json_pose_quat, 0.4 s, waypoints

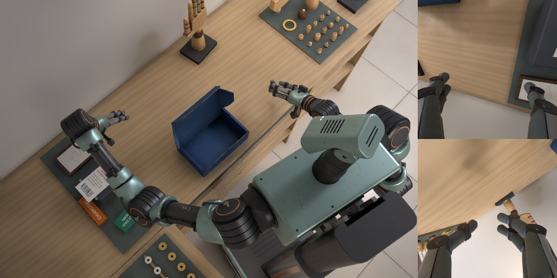R 462 -233 85, 91 13 -40, 9 88 47, 34, tips 0 -26 146, 12 25 147, -12 25 147. L 602 393 147, 19 -28 -94, -19 93 -32, 126, tips 0 75 145, 12 -74 146, -12 -74 146. Base. Camera -37 376 1402, 32 -19 -93, -53 -85 -1
{"right": {"position": [0.462, -0.233, 0.085], "rotation": [0.514, 0.169, 0.821, 0.182], "gripper": 0.034, "thumb": [0.000, -0.026, 0.146], "index": [0.012, 0.025, 0.147], "middle": [-0.012, 0.025, 0.147]}, "left": {"position": [0.602, 0.393, 0.147], "rotation": [0.078, -0.109, 0.979, -0.154], "gripper": 0.126, "thumb": [0.000, 0.075, 0.145], "index": [0.012, -0.074, 0.146], "middle": [-0.012, -0.074, 0.146]}, "base": [0.000, 0.000, 0.000]}

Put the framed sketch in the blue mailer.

{"right": {"index": [0.012, 0.026, 0.147], "middle": [-0.012, 0.026, 0.147]}, "left": {"position": [0.638, 0.525, 0.153], "rotation": [0.115, -0.122, 0.986, -0.010]}}
